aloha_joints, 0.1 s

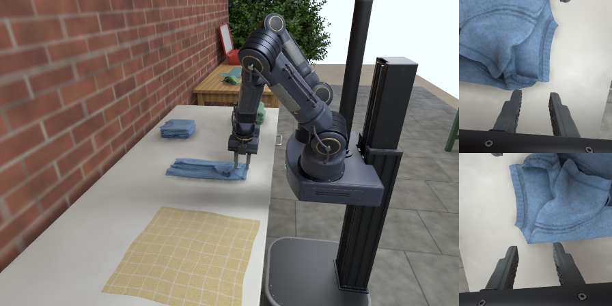R joints -18 38 10 124 -50 29 -19, 355 -49 875, 9 8 -99, 100 -1 9, 42. L joints -2 38 23 127 -62 35 -13, 349 73 875, 9 -8 -99, -100 1 -9, 33. Torso joints 530. Base. Camera 212 1088 1457, 16 -88 -46, -99 -17 -3
[-0.043, 0.663, 0.405, 2.218, -1.083, 0.609, -0.226, 0.30, -0.308, 0.670, 0.168, 2.167, -0.872, 0.512, -0.324, 0.38, 0.530, 0.000, 0.000, 0.000]

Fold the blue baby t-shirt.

[-0.116, 0.711, 0.330, 2.232, -1.206, 0.554, -0.088, 0.41, -0.376, 0.721, 0.089, 2.176, -0.962, 0.440, -0.229, 0.39, 0.530, 0.000, 0.000, 0.000]
